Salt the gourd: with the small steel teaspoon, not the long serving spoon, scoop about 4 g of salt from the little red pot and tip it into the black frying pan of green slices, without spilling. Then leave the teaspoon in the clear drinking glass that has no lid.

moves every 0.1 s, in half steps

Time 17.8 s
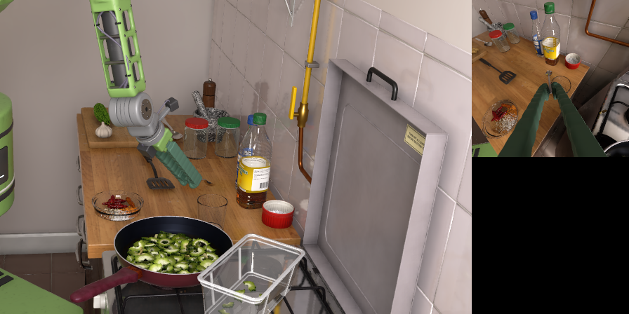C522 R493687676540573555583497444007e425537637

R602484513486492512500
R601486511485494511500
R602490510485494511500
R603494508485492511500
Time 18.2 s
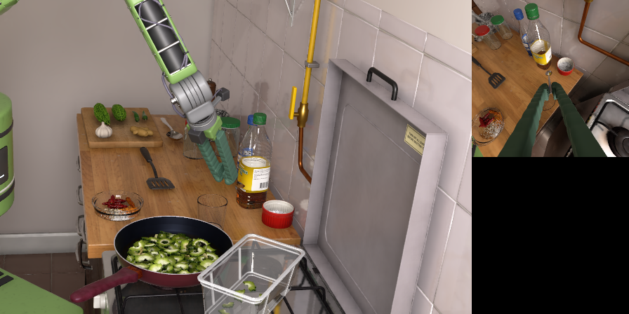C522 R515684678529582549587499450007e429541645

R602500503483492510500
R600508501484494508500
R589512500486496505500
R576516498488496503500
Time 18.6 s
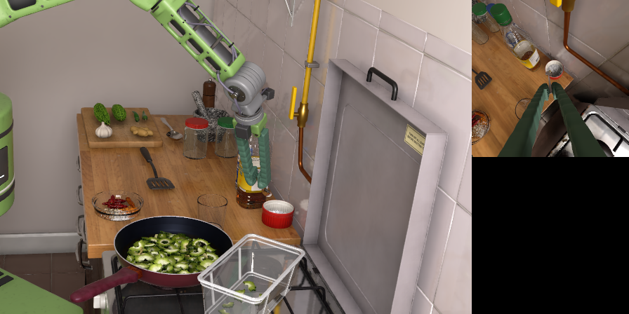C522 R536686678520590540590500455007e438557650

R556514498492496501500
R534512500494498501500
R518508499
hold
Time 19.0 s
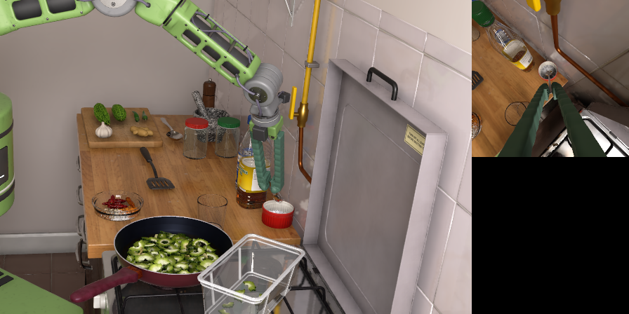C522 R543689678518591537590500457007e443567652

hold
hold
hold
R502510504496500502500
